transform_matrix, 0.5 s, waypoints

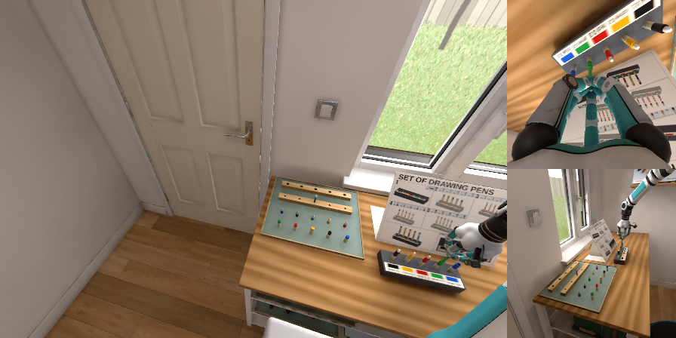R 528 -330 159, 10 1 -99, 98 15 10, 3, tips 0 -10 147, 8 -3 148, 5 7 147, -5 8 150, -10 -3 147. Base. Camera 22 208 845, 70 21 -68, 28 -96 0
matrix: -0.148 0.984 0.104 0.528 0.989 0.148 0.009 -0.330 -0.007 0.104 -0.995 0.159; gripper: 0.003; thumb: 0.000 -0.010 0.147; index: 0.008 -0.003 0.148; middle: 0.005 0.007 0.147; ring: -0.005 0.008 0.150; little: -0.010 -0.003 0.147
base: 0.000 0.000 0.000

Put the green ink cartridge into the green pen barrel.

matrix: -0.148 0.983 0.104 0.528 0.989 0.148 0.008 -0.330 -0.007 0.104 -0.995 0.121; gripper: 0.000; thumb: 0.000 -0.005 0.145; index: 0.000 0.002 0.143; middle: 0.001 0.001 0.143; ring: 0.001 -0.002 0.143; little: -0.004 -0.001 0.144
base: 0.000 0.000 -0.001
